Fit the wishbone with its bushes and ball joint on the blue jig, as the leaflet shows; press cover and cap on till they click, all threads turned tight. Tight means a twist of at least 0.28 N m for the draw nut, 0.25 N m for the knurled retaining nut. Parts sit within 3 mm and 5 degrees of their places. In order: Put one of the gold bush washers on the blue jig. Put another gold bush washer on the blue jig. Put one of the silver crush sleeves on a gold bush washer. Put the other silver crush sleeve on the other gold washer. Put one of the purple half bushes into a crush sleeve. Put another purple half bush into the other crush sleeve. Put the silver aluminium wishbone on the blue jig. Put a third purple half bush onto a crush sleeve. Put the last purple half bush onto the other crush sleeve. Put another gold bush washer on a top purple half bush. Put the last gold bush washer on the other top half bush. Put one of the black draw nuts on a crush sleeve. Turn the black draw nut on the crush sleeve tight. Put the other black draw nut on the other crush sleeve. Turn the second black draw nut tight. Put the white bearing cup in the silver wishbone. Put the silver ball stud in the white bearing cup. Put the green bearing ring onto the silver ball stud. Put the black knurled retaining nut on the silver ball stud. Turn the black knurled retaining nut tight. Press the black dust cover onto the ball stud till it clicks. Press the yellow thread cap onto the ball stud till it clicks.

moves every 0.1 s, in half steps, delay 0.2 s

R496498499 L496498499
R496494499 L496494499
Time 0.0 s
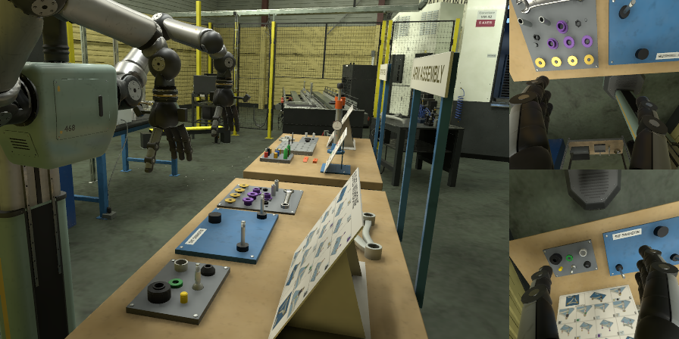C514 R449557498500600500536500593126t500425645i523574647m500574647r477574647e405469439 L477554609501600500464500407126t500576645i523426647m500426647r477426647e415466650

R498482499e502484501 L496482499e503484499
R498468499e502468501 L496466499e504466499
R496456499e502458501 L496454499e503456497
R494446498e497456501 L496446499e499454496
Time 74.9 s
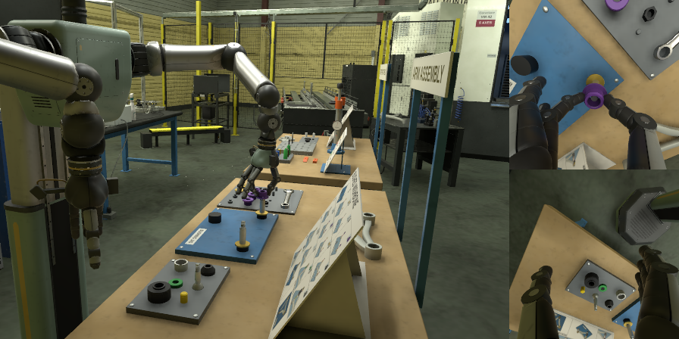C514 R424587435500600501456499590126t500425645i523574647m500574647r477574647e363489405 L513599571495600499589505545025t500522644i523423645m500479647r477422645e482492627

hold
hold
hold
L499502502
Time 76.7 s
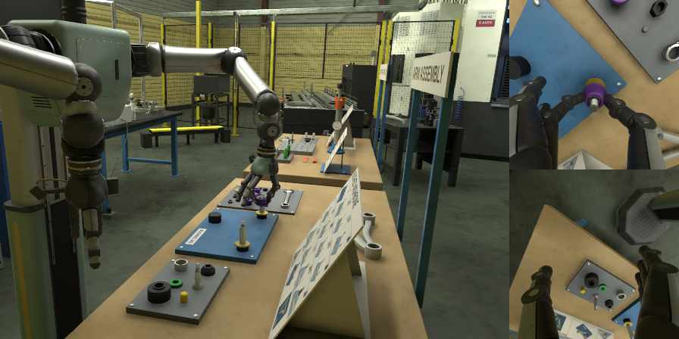C514 R424587435500600501456499590126t500425645i523574647m500574647r477574647e363489405 L513607571495600499589505545025t500522645i523423645m500479647r477422645e483497625

L497514501t500496499m500508498e504504489
L497504501t500501500m500499500
hold
Lt500501500m500499500
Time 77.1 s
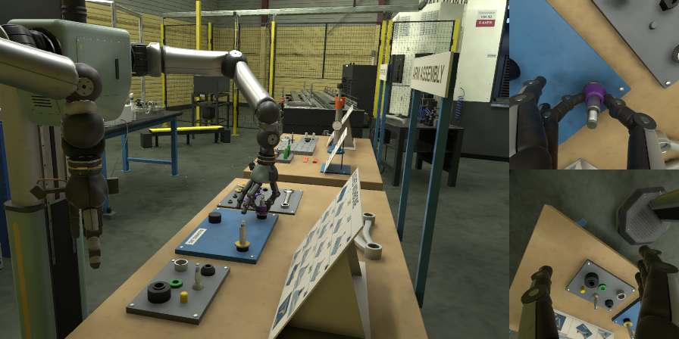C514 R424587435500600501456499590126t500425645i523574647m500574647r477574647e363489405 L513612571495600499589505545026t500522645i523423645m500479647r477422645e483498624

Lt500501500m500499500
Lt500504500i500498499m500497500r500498499
Lt500506500i500490495m500495500r500491495
Lt500505500i500486493m500496499r500486492
Lt500502500i500483490m500498499r500486492
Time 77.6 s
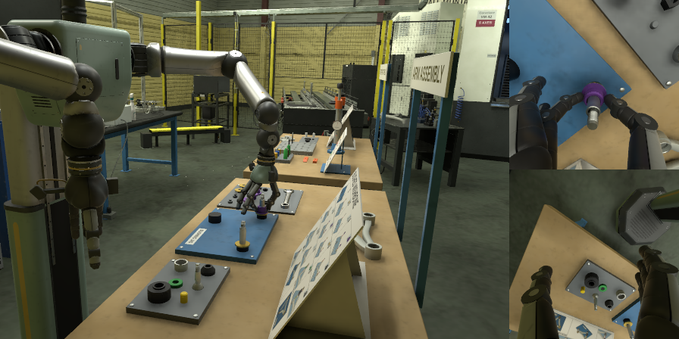C514 R424587435500600501456499590126t500425645i523574647m500574647r477574647e363489405 L513612571495600499589505545033t500526645i523420644m500475647r477420644e483498624

L499494502i500485490r500487491
L499474502i500489492r500489492
L498450506t500502500m500498500r500491493
L496432518i500497497
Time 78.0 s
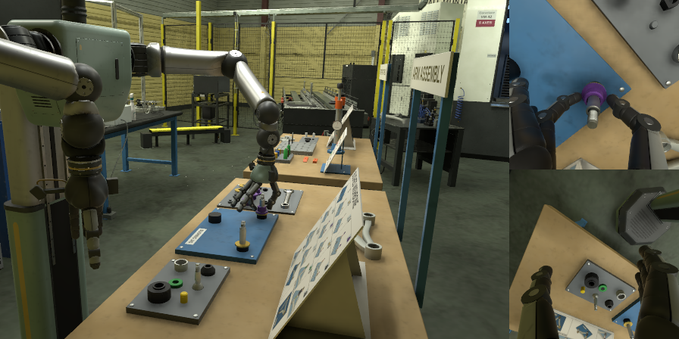C514 R424587435500600501456499590126t500425645i523574647m500574647r477574647e363489405 L513610571495600499589505545037t500528645i523401632m500473647r477403634e483497625

L495430537
L495450562500498500500i500499499r500499499
L493480585500496500500i500496496
L492504599500496500500i500496496e469498567
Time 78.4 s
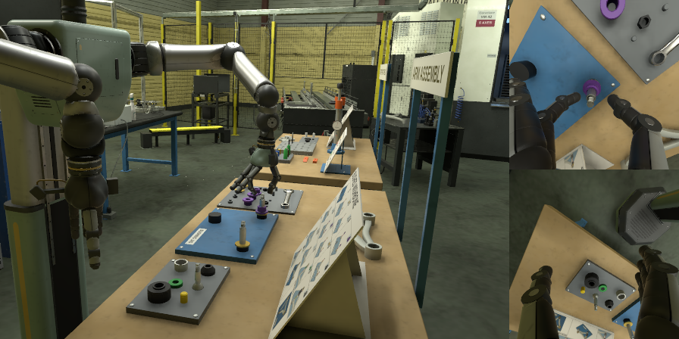C514 R423587435500600501456499590126t500425645i523574647m500574647r477574647e363489405 L512597578496600499589504545041t500530645i523401632m500471647r477398630e480490634

L491516605501496498500e465502568
L491522605501496498500i500496496e461516571
Re506496500 L491524605501496498500i500496496e456530567
L493524608501494498500
